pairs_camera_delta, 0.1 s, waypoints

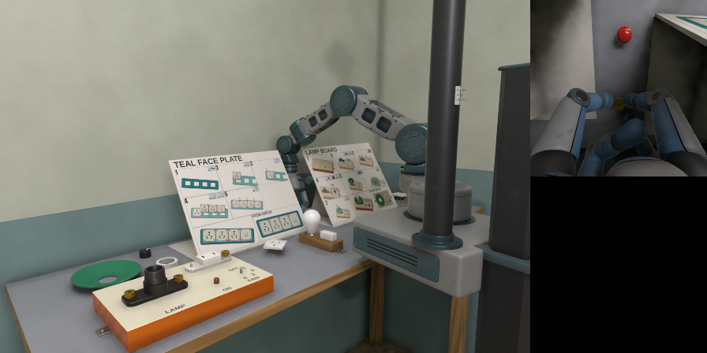R 94 145 1362, 3 100 5, -100 3 6, 29, tips 0 -24 158, 24 0 158, 0 24 157, 23 0 99. Base. Camera 374, -2 -99 -15

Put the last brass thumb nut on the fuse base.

position x=-12 y=-2 z=+17 rotation rx=+4.9 ry=-1.5 rz=+0.2 grip=-1 thumb thumb_x=+0 thumb_y=+0 thumb_z=+0 index index_x=+0 index_y=+0 index_z=+0 middle middle_x=+0 middle_y=+0 middle_z=+0 ring ring_x=+0 ring_y=+0 ring_z=+0 | base forward=+0 left=+0 turn_left=+0.0
